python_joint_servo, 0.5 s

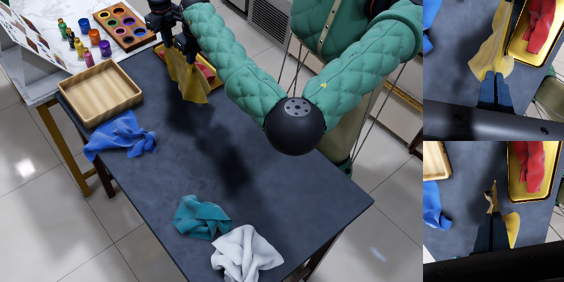R joints 79 63 -81 130 -90 86 142, 584 -247 233, -3 14 -99, -97 -24 0, 2. L joints 93 20 -96 120 86 -77 25, 558 -138 234, 3 -14 -99, -97 -24 0, 2. Torso joints 720. Base. Camera 992 712 1104, -30 -50 -81, -86 51 0
right.servo_j([1.380, 1.107, -1.406, 2.262, -1.563, 1.510, 2.474])
right.gripper.move(0.002)
left.servo_j([1.620, 0.345, -1.667, 2.095, 1.502, -1.347, 0.429])
left.gripper.move(0.002)
torso.move(0.720)
base.move(0.000, 0.000, 0.000)

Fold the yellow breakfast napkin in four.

right.servo_j([1.361, 0.966, -1.408, 2.351, -1.607, 1.521, 2.672])
right.gripper.move(0.004)
left.servo_j([1.614, 0.508, -1.679, 2.293, 1.467, -1.355, 0.498])
left.gripper.move(0.003)
torso.move(0.728)
